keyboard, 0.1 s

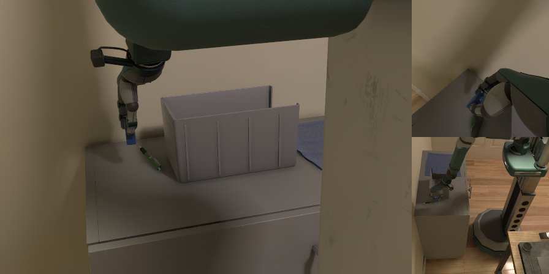R -157 288 831, -12 99 -4, -30 0 95, 22, tips 16 28 124, 21 66 125, 4 64 125. Camera 382, -2 36 93, 100 5 0

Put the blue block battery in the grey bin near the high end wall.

> d8 r19 w1 e1 x15
